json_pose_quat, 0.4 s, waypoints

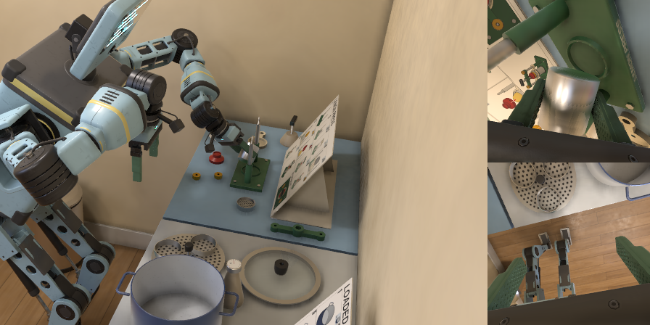R 385 -226 329, 0 0 -100, 0 -100 0, 110. L 562 321 78, 74 15 -66, -57 66 -49, 55. Base. Camera 791 -1416 1132, -12 84 -53, 98 19 9
{"right": {"position": [0.385, -0.226, 0.329], "rotation": [0.000, -1.000, 0.000, 0.000], "gripper": 0.110}, "left": {"position": [0.562, 0.321, 0.078], "rotation": [0.401, -0.402, 0.817, -0.104], "gripper": 0.055}, "base": [0.000, 0.000, 0.000]}

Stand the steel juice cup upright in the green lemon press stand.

{"left": {"position": [0.566, 0.320, 0.077], "rotation": [0.480, -0.276, 0.830, -0.073], "gripper": 0.049}}
